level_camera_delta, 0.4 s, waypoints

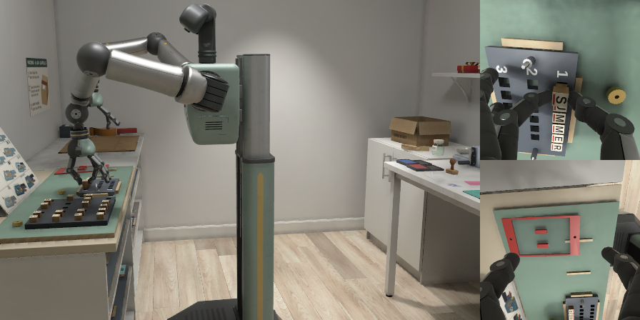R -630 252 2111, 0 100 1, 99 -1 17, 100, tips 0 -59 145, 23 101 130, 0 58 147, -23 102 129. L -541 387 1673, 6 100 1, -99 6 -14, 13, tips 0 17 144, 23 -78 145, 0 -14 146, -23 -78 145. Base. Camera 454, 0 19 98, 100 0 0

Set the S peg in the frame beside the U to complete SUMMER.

R500500500500500500501t500500500i500502499m500500500r500500500 L500508501500500500487t500486494i500500500m500523490r500500499 B500500500
